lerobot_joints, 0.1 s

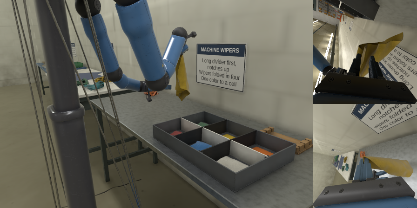R joints -32 23 106 21 -67 -148, 576 187 417, 53 73 -42, 33 -64 -69, 2. L joints 34 18 53 91 -98 -97, 538 258 198, 44 -90 6, 88 42 -21, 26. Torso joints 815. Base. Camera -247 -909 512, 49 82 -29, 85 -52 -5
{"right_j1.pos": -32.4, "right_j2.pos": 23.2, "right_j3.pos": 105.9, "right_j4.pos": 21.2, "right_j5.pos": -67.3, "right_j6.pos": -148.1, "right_grip.pos": 2, "left_j1.pos": 34.0, "left_j2.pos": 17.7, "left_j3.pos": 53.1, "left_j4.pos": 90.6, "left_j5.pos": -98.5, "left_j6.pos": -96.6, "left_grip.pos": 28, "t1.pos": 815.5, "forward.pos": 0.0, "left.pos": 0.0, "turn_left.pos": 0.0}

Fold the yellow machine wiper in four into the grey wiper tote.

{"right_j1.pos": -32.4, "right_j2.pos": 23.2, "right_j3.pos": 105.9, "right_j4.pos": 21.3, "right_j5.pos": -67.3, "right_j6.pos": -148.2, "right_grip.pos": 0, "left_j1.pos": 34.0, "left_j2.pos": 17.7, "left_j3.pos": 53.1, "left_j4.pos": 90.6, "left_j5.pos": -98.5, "left_j6.pos": -96.6, "left_grip.pos": 28, "t1.pos": 815.5, "forward.pos": 0.0, "left.pos": 0.0, "turn_left.pos": 0.0}
